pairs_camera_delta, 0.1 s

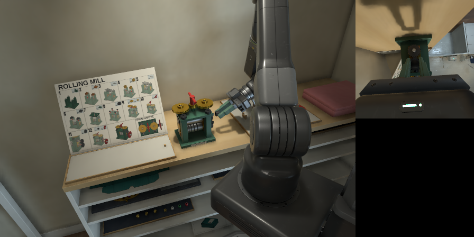R 177 -21 974, -79 60 14, 25 52 -82, 21. Camera 629, -9 -83 -55

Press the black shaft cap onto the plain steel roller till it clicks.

position x=-12 y=+2 z=-2 rotation rx=+0.0 ry=+0.0 rz=+0.1 grip=-21
